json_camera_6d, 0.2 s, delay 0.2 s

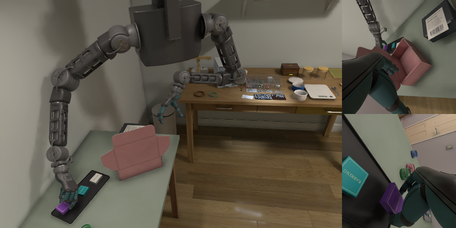R -462 396 1050, -24 97 6, 85 24 -47, 29, tips 15 15 124, 15 75 125, 6 44 67, -10 40 59. L 2 22 1267, 24 95 18, 92 -28 27, 96, tips 15 12 123, 21 -106 124, 4 -106 125, -13 -107 122. Base. Camera 925, -7 -83 -55
{"right": {"position": [-0.462, 0.396, 1.050], "rotation": [0.468, 0.057, 0.882, 0.851, 0.240, -0.468], "gripper": 0.029, "thumb": [0.015, 0.015, 0.124], "index": [0.015, 0.075, 0.125], "middle": [0.006, 0.044, 0.067], "ring": [-0.010, 0.040, 0.059]}, "left": {"position": [0.002, 0.022, 1.267], "rotation": [-0.308, -0.101, 0.946, 0.921, -0.282, 0.270], "gripper": 0.096, "thumb": [0.015, 0.012, 0.123], "index": [0.021, -0.106, 0.124], "middle": [0.004, -0.106, 0.125], "ring": [-0.013, -0.107, 0.122]}, "base": [0.000, 0.000, 0.000]}

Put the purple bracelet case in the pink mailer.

{"right": {"position": [-0.464, 0.381, 1.040], "rotation": [0.469, 0.057, 0.882, 0.851, 0.240, -0.468], "gripper": 0.014, "thumb": [0.016, 0.034, 0.121], "index": [0.017, 0.057, 0.121], "middle": [0.006, 0.044, 0.064], "ring": [-0.010, 0.041, 0.057]}, "left": {"position": [0.003, 0.022, 1.267], "rotation": [-0.308, -0.100, 0.946, 0.921, -0.282, 0.270], "gripper": 0.096, "thumb": [0.015, 0.012, 0.123], "index": [0.021, -0.106, 0.124], "middle": [0.004, -0.106, 0.125], "ring": [-0.013, -0.107, 0.122]}, "base": [0.000, 0.000, 0.000]}
